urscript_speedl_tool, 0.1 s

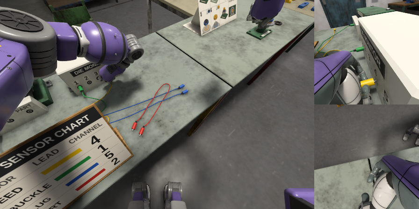R 316 167 448, 31 51 80, 13 82 -57, 16, tips 17 25 106, 17 68 108, 6 43 74, -10 40 66. L -236 448 422, -28 90 33, 76 0 65, 2, tips 16 -34 106, 18 -57 108, 6 -46 62, -10 -44 56. Base. Head 0 59. Camera 488, 0 86 51, 100 0 0

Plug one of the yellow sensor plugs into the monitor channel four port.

speedl(in_tool([0.000, 0.000, 0.000, 0.00, 0.00, 0.00]), a=5) # right
rq_move(213) # right
set_thumb([0.000, 0.000, 0.000]) # right
set_index([0.000, 0.000, 0.000]) # right
set_middle([0.000, 0.000, 0.000]) # right
set_ring([0.000, 0.000, 0.000]) # right
speedl(in_tool([0.030, 0.009, 0.011, 0.00, 0.00, 0.00]), a=5) # left
rq_move(255) # left
set_thumb([-0.001, 0.041, 0.031]) # left
set_index([-0.011, -0.039, 0.041]) # left
set_middle([0.000, 0.000, 0.000]) # left
set_ring([0.000, 0.000, 0.000]) # left
set_base([0.000, 0.000, 0.00])
set_head([0.00, 0.00])
